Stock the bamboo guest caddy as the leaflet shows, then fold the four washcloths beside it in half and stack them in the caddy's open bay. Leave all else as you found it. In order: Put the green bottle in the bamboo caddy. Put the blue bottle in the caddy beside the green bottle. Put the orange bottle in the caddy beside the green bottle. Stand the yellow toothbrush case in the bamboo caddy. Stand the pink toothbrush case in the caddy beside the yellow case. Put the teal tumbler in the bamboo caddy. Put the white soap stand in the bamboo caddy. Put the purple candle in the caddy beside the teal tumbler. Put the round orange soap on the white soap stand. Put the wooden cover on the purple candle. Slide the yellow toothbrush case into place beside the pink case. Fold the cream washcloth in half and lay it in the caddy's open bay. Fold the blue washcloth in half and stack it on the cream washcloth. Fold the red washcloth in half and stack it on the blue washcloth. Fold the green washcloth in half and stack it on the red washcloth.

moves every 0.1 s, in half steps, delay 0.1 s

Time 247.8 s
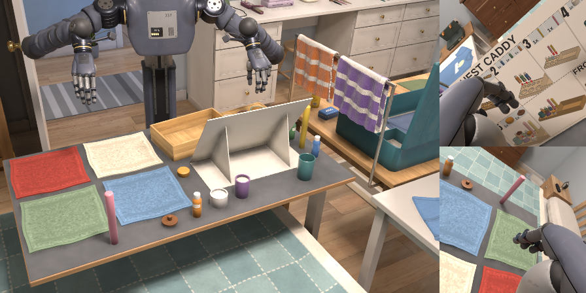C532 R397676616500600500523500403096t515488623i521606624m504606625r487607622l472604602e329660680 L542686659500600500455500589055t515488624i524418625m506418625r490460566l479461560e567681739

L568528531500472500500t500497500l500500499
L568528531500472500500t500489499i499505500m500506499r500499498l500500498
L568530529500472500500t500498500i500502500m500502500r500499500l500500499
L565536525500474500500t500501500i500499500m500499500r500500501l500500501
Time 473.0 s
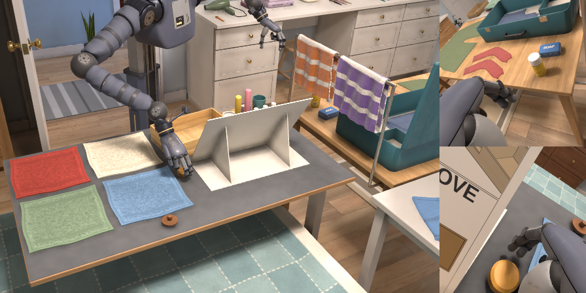C532 R475742600514598510549502413068t515506624i524588626m506588626r490541566l478539559e386663641 L569694790499598482406505534078t515500624i524407626m506407625r490460566l479461559e519614876

R500508500
hold
hold
Rt500504500i500496500m500496500
Rt500505500m500495500
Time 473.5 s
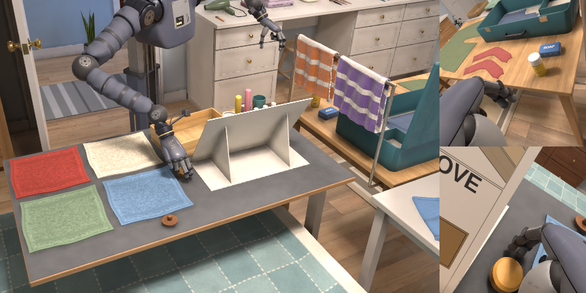C532 R475744600514598510549501413068t515506624i524588626m506588626r490541566l478539559e386665642 L569694790499598482406505534078t515500624i524407626m506407625r490460566l479461559e519614876

Rt500505500i500495500m500495500
Rt500505500i500495500m500495500
Rt500504500i500495500m500495500
Rt500504500i500495500m500495500
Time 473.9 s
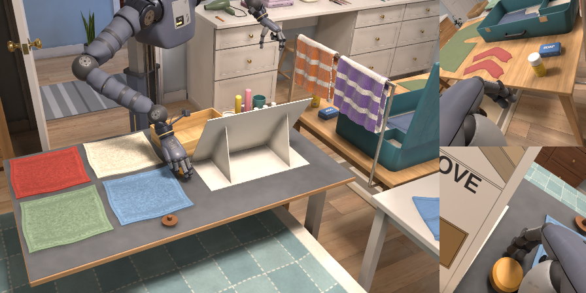C532 R475744600514598510549501413057t515511624i524583626m506583626r490541566l478539559e386665642 L569694790499598482406505534078t515500624i524407626m506407625r490460566l479461559e519614876

Rt500504500i500495500m500495500
Rt500504500i500495500m500495500
Rt500504500i500495500m500494500
Rt500504500i500494500m500494500
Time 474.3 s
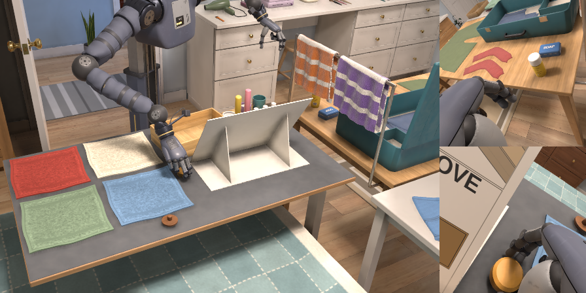C532 R475744600514598510549501413046t515516624i524577626m506576626r490541566l478539559e386665642 L569694790499598482406505534078t515500624i524407626m506407625r490460566l479461559e519614876

Rt500504500i500494500m500494500
Ri499498499m500498499
Rt501512498i499496499m500496498r500500498l501500499
Rt502520496i499493498m500493497r500500497l501500497
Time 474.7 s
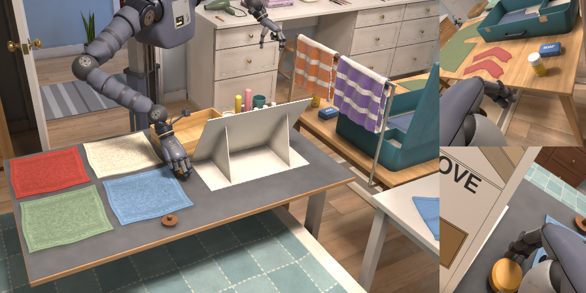C532 R475744600514598510549501413041t515516625i524573626m506572626r490541566l478539559e386665642 L569694790499598482406505534078t515500624i524407626m506407625r490460566l479461559e519614876

Rt502522495i499491498m500491497
Ri499489498m500489497r500500497
Rr500500497l500500498
Rt501520496l500500498
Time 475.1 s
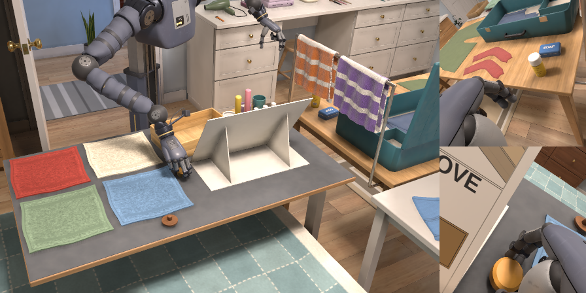C532 R475744600514598510549501413039t515519624i524573625m506573625r490541563l479539556e386665642 L569694790499598482406505534078t515500624i524407626m506407625r490460566l479461559e519614876

Rr500500497l500501498
hold
Rr500500497l500501498
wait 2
R500492500r499501498l500501498
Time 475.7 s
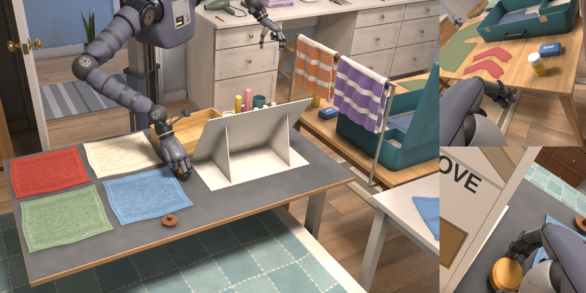C532 R475744600514598510549501413039t515519624i524573625m506572625r490540558l479541553e386665642 L569694790499598482406505534078t515500624i524407626m506407625r490460566l479461559e519614876

R498482500
R496474501
R494468501r500502499
R489454504
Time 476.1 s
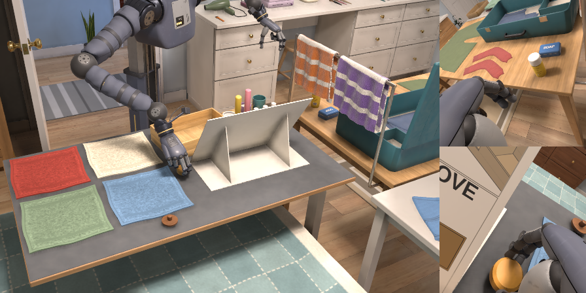C532 R475741600514598510549501413039t515519624i524573625m506572625r490541557l478542551e385662641 L569694790499598482406505534078t515500624i524407626m506407625r490460566l479461559e519614876

R483444507
R486446513502498500500e488428488
R489450518502496500500e477470508
R492460536500494500500e468506524
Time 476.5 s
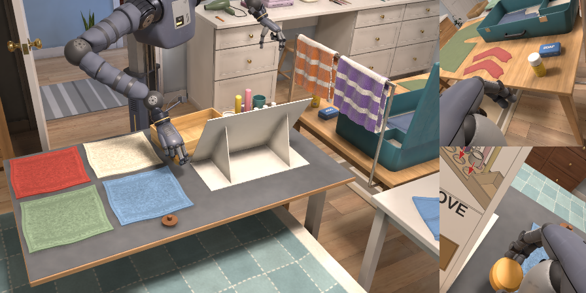C532 R472730601515598510549501413039t515519624i524573625m506572625r490543556l478542551e382647638 L569694790499598482406505534078t515500624i524407626m506407625r490460566l479461559e519614876

R493470556500490500500
R499478573500486500500
R503488587500484500500e470540538
R506494592500482500500
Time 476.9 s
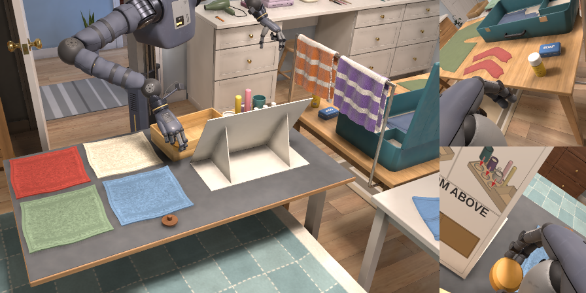C532 R471723613514598511556501417039t515519624i524573625m506572625r490543556l478542551e375651645 L569694790499598482406505534078t515500624i524407626m506407625r490460566l479461559e519614876

R506496594500482500500
R510496592500486502500
R518498590502488502500
R530500588502490500500
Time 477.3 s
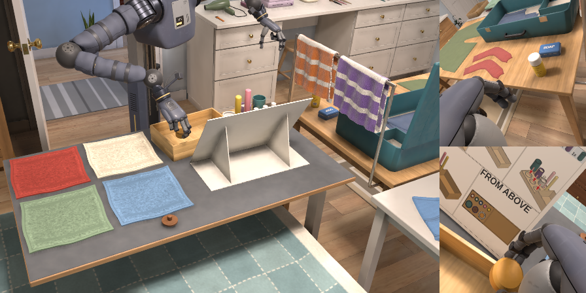C532 R472721634512599512565501424039t515519624i524573625m506572625r490543556l478542551e371657650 L569694790499598482406505534078t515500624i524407626m506407625r490460566l479461559e519614876

R537504587500492500500
R539504585500492500500
R539504585502492500500
R539504585502494500500
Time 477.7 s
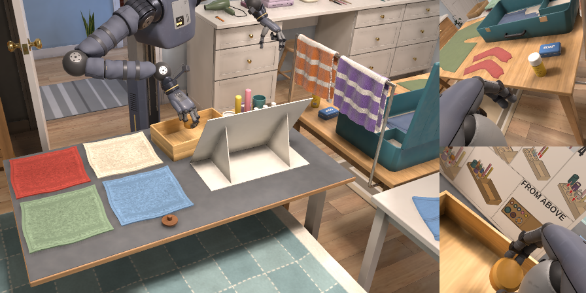C532 R479722653511599513570501429039t515519624i524573625m506572625r490543556l478542551e377665648 L569694790499598482406505534078t515500624i524407626m506407625r490460566l479461559e519614876

R541502586502494500500
R543502586500492500500
R543502584500492500500
R545502573502494500500
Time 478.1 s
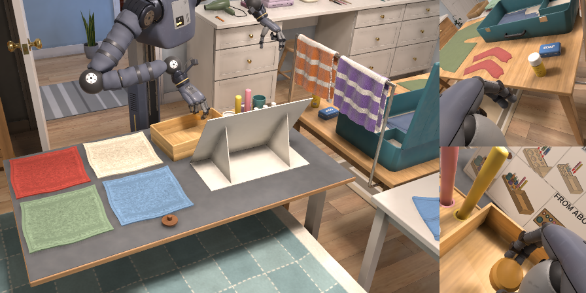C532 R488723672510599513574502433039t515519624i524573625m506572625r490543556l478542551e389686656 L569694790499598482406505534078t515500624i524407626m506407625r490460566l479461559e519614876

R546504557
R548504542500498500500
R551504536
R553502534
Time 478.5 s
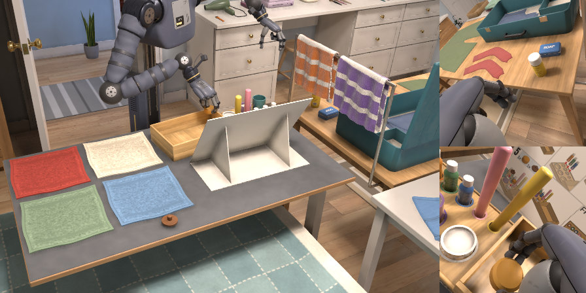C532 R499723685510599514576502435039t515519624i524573625m506572625r490543556l478542551e404700665 L569694790499598482406505534078t515500624i524407626m506407625r490460566l479461559e519614876

R553502534
R550506532e559520522
R547508526
R538512518
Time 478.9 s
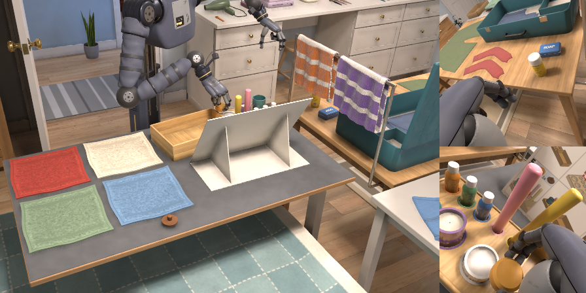C532 R510724693510599514576502435039t515519624i524573625m506572625r490543556l478542551e418707671 L569694790499598482406505534078t515500624i524407626m506407625r490460566l479461559e519614876

R526518510
R517520505t503521496
R513518504
R511514504
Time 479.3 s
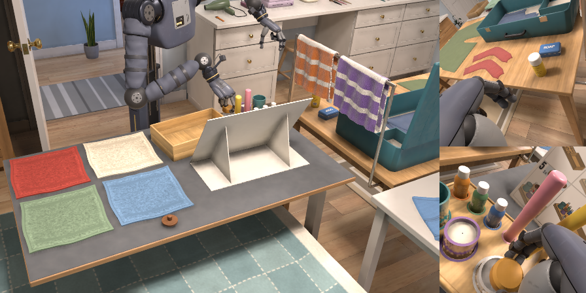C532 R517728696510599514576502435039t515519624i524573625m506572625r490543556l478542551e424708674 L569694790499598482406505534078t515500624i524407626m506407625r490460566l479461559e519614876

R509510503
R506506501
hold
hold
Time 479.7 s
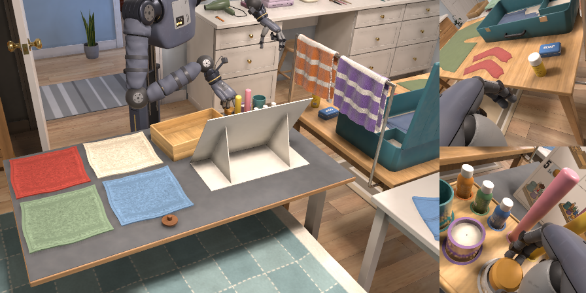C532 R519730696510598514576502435039t516518624i524573625m506572625r490543556l478542551e425709675 L569694790499598482406505534078t515500624i524407626m506407625r490460566l479461559e519614876

R500500498
R499502496
R497506496
R497508496t501521495
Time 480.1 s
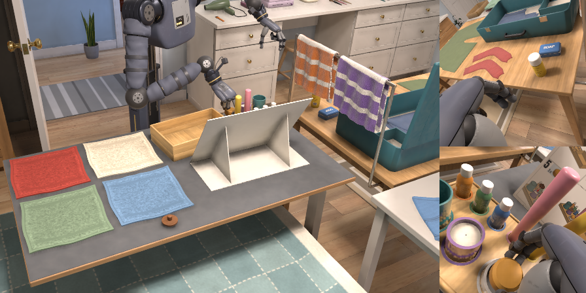C532 R519731696510598514576502435039t516518624i524573625m506572625r490543556l478542551e424709675 L569694790499598482406505534078t515500624i524407626m506407625r490460566l479461559e519614876

R500508498
R500508500
hold
R500504500
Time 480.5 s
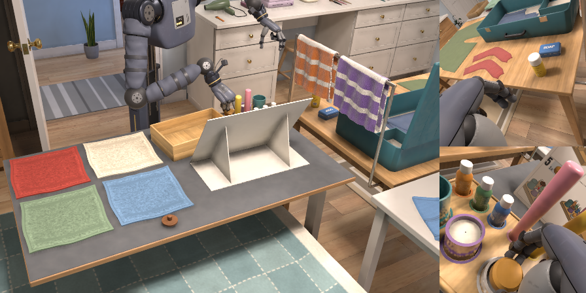C532 R519733696510598514576502435039t515519624i524573625m506572625r490543556l478542551e423709675 L569694790499598482406505534078t515500624i524407626m506407625r490460566l479461559e519614876

hold
hold
Rt501516497i499492498m500493498
Rt500505499i500497499m500497499
Rt500499500i500501500m500501500
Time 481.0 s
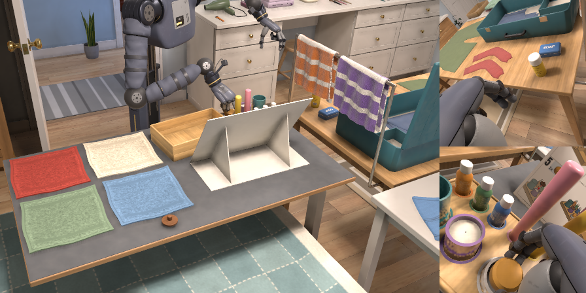C532 R519733696510598514576501435039t515518624i524573625m506572625r490543556l478542551e423709675 L569694790499598482406505534078t515500624i524407626m506407625r490460566l479461559e519614876

Rt500498500i500503500m500502500
Rt500498500i500504500m500504500
Rt500497500i500505500m500505501
Rt500494500i500507500m500511501r500498504l500498504
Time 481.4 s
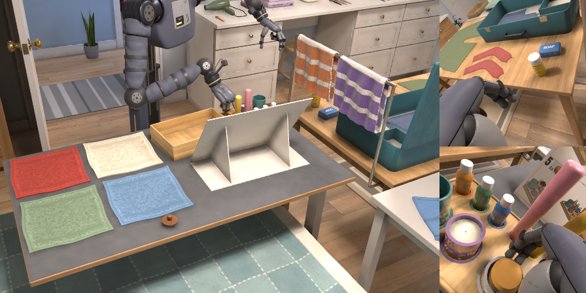C532 R519733696510598514576501435044t515515624i524575625m506573624r490543556l478542551e423709675 L569694790499598482406505534078t515500624i524407626m506407625r490460566l479461559e519614876

Rt500496500m500512501r500499504l500499503
Rt500498500m500511500r500498507l501498506
Rm500502500
Rm500498500r500500503l500500503
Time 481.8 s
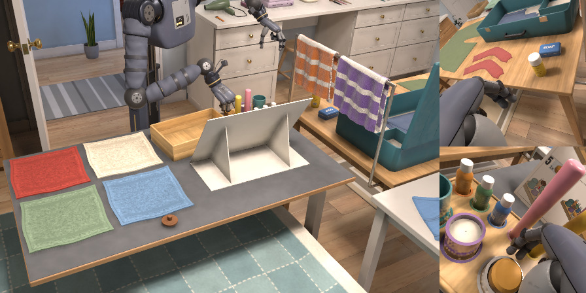C532 R519733696510598514576502435058t515511624i524582625m506585625r490541560l478540555e423709675 L569694790499598482406505534078t515500624i524407626m506407625r490460566l479461559e519614876

Rm500496500r500500502l500500502
Rr500500502l500500502
hold
Rr500500502
hold
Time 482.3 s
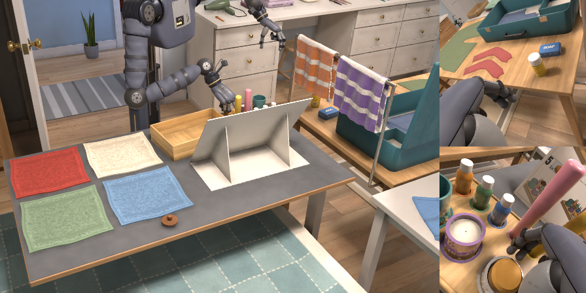C532 R519733696510598514576502435056t515511624i524582625m506582625r490541566l478539559e423709675 L569694790499598482406505534078t515500624i524407626m506407625r490460566l479461559e519614876

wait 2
Re496504511
Re490514536
Re488520557
Re487520567
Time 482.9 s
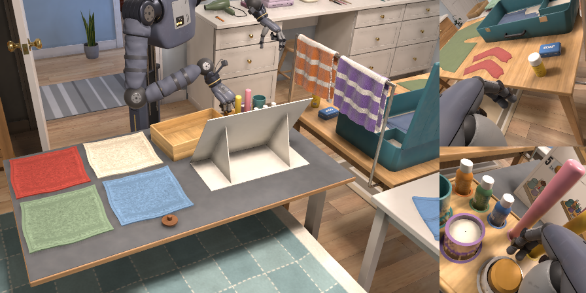C532 R519733695510598514576502435056t515511624i524582625m506582625r490541566l478539559e422710679 L569694790499598482406505534078t515500624i524407626m506407625r490460566l479461559e519614876

R498498500e490514561
R498494500e498508533
R500488500
R502482498
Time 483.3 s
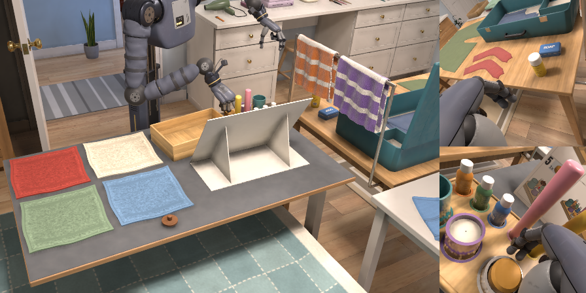C532 R519733696510598514576502435056t515511624i524582625m506582625r490541566l478539559e421713690 L569694790499598482406505534078t515500624i524407626m506407625r490460566l479461559e519614876

R498478498
R492476501
R486474500
R475474496
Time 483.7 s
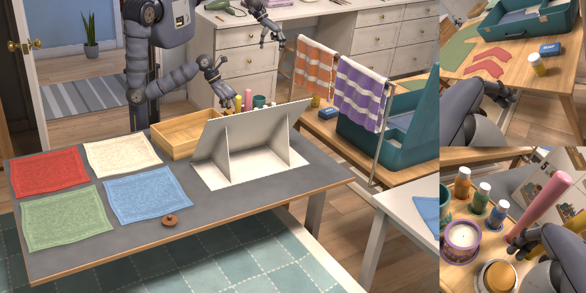C532 R518728696510598514576502435056t515511624i524582625m506582625r490541566l478539559e422713690 L569694790499598482406505534078t515500624i524407626m506407625r490460566l479461559e519614876

R463478488
R451486474
R441492464
R436496460
